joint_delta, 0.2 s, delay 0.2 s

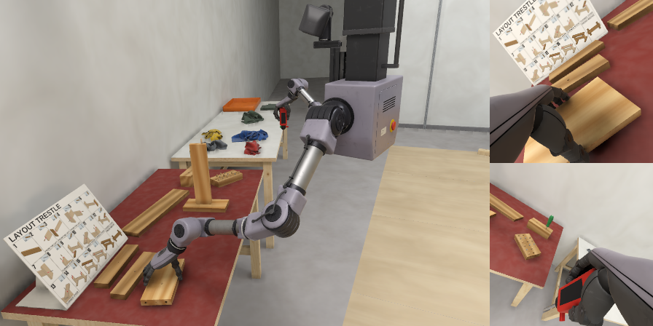R joints 55 27 71 35 -93 -20, 660 -460 338, 0 0 -100, 97 26 0, 33, tips -3 20 122, 22 65 124, 5 72 125, -14 78 122, -32 67 109. L joints -5 46 78 27 -48 37, 418 640 24, -4 -3 -100, -81 -59 6, 94, tips 14 -4 127, 27 -113 119, 5 -113 121, -17 -113 117, -40 -105 101. Torso joints 494. Base. Camera -457 1206 801, 61 -71 -34, -77 -63 -6

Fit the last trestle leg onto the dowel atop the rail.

R504499497498500498485t515545484i498479490m500484494r501494499l500500500 L512557605570410470485t504455495i499522506m500514503r500505502l500500500 B500500500
